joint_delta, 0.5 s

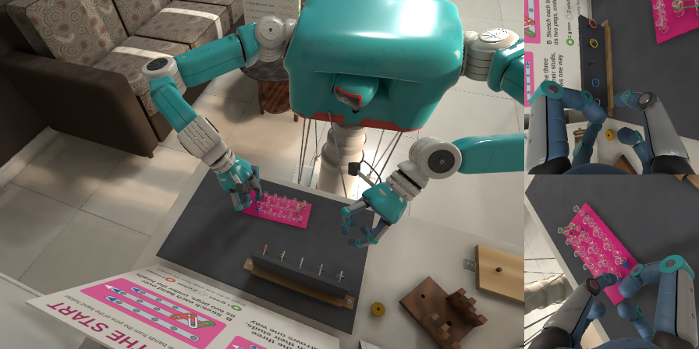R joints 65 68 -49 106 -74 72 -40, 474 -209 39, 3 52 -85, -3 -85 -52, 6, tips 0 0 123, 20 0 91, 0 19 91, -19 0 91. L joints 96 49 -80 108 -122 45 -59, 550 14 92, 55 -52 -65, -81 -51 -28, 14, tips 0 13 121, 19 0 91, 0 -15 123, -19 0 91. Torso joints 291. Base. Camera 831 -58 649, -56 -21 -80, -27 96 -6

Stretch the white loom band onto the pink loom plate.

R492489485495484496500501t500499501i500500500m500500500r500500500 L442492470443279418464499t500499500i500500500m500500501r500500500 B500500500
